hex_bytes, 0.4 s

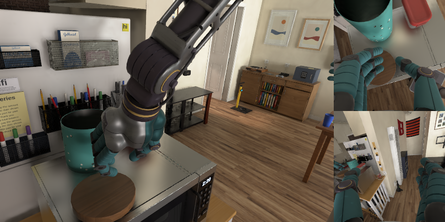R 863 165 1021, -91 7 42, 42 19 88, 202, tips 0 -119 232, 37 116 235, 0 116 235, -37 116 235. L -106 380 527, -25 87 42, 90 6 42, 42, tips 0 36 232, 37 -34 234, 0 -34 235, -37 -33 234. Camera 825, 3 39 92, 100 -7 0

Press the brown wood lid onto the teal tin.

8017F680280080080000080080080080080080080080080080080080060655D8788098A4675CAD800800800800800800800800800800800800
